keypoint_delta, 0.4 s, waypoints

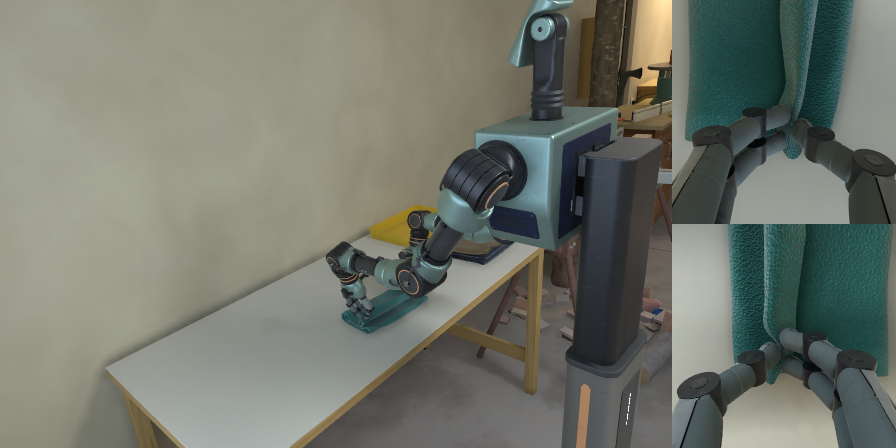R 177 825 1514, -20 96 -19, -68 0 74, 0, tips 0 -11 145, 12 5 147, -12 4 147. L 1 825 1369, 21 96 19, 68 0 -73, 0, tips 0 14 145, 12 -3 146, -12 -3 146. Base. Camera 876, -4 35 94, 99 10 0

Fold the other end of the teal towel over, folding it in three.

R492506509505500495505501494t500533479i500474484m500475485 L492507510504498493504500493t500468481i500525485m500525485
